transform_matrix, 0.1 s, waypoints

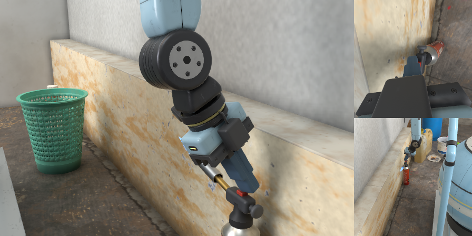R 510 579 287, 16 48 -86, 23 -87 -44, 0. Camera 968 226 557, -86 43 -28, 45 89 -1
matrix: 0.959 0.235 0.159 0.510 0.133 -0.868 0.479 0.579 0.251 -0.438 -0.863 0.287; gripper: 0.000

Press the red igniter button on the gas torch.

matrix: 0.959 0.234 0.161 0.511 0.132 -0.869 0.477 0.578 0.251 -0.436 -0.864 0.294
